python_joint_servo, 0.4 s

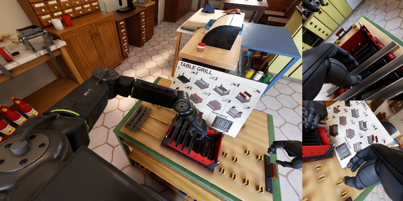R joints 109 86 -121 130 73 -37 14, 434 -261 214, 9 6 -99, 81 58 11, 18, tips 13 24 104, 20 55 106, 6 55 106, -8 34 55, -18 33 49. L joints 73 32 -96 101 87 -41 -24, 441 -16 107, 0 -4 -100, -5 100 -4, 17, tips 13 -25 104, 20 -55 106, 5 -55 105, -9 -36 47, -18 -35 43. Torso joints 733. Base. Head 29 49. Camera 121 37 641, 57 33 -75, 49 -87 0
right.servo_j([1.903, 1.502, -2.113, 2.265, 1.282, -0.653, 0.242])
right.gripper.move(0.018)
right.move_thumb(0.013, 0.024, 0.104)
right.move_index(0.020, 0.055, 0.106)
right.move_middle(0.006, 0.055, 0.106)
right.move_ring(-0.008, 0.034, 0.055)
right.move_little(-0.018, 0.033, 0.049)
left.servo_j([1.271, 0.564, -1.678, 1.771, 1.526, -0.717, -0.414])
left.gripper.move(0.017)
left.move_thumb(0.013, -0.025, 0.104)
left.move_index(0.020, -0.055, 0.106)
left.move_middle(0.005, -0.055, 0.105)
left.move_ring(-0.009, -0.036, 0.047)
left.move_little(-0.018, -0.035, 0.043)
torso.move(0.733)
base.move(0.000, 0.000, 0.000)
head.move(0.515, 0.850)

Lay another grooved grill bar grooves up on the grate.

right.servo_j([1.904, 1.500, -2.112, 2.266, 1.279, -0.655, 0.245])
right.move_middle(0.006, 0.054, 0.105)
right.move_ring(-0.008, 0.034, 0.054)
right.move_little(-0.018, 0.034, 0.048)
left.servo_j([1.272, 0.563, -1.677, 1.772, 1.524, -0.717, -0.411])
left.gripper.move(0.025)
left.move_thumb(0.013, -0.017, 0.105)
left.move_ring(-0.009, -0.036, 0.046)
